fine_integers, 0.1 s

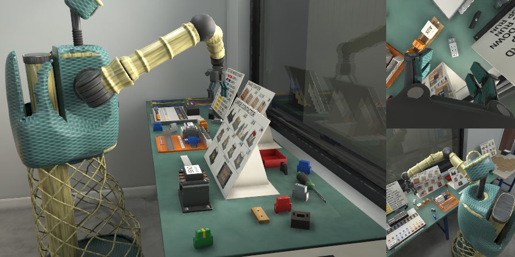R 801 79 174, 0 0 -100, 98 21 0, 85. Base. Camera -172 -1756 565, 39 88 -27, 91 -41 -3
80101,7865,17370,-19691,-24422,26,8453,0,0,0

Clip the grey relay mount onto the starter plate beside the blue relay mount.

80744,10924,18447,-22612,-21738,17,8446,-9,0,-7
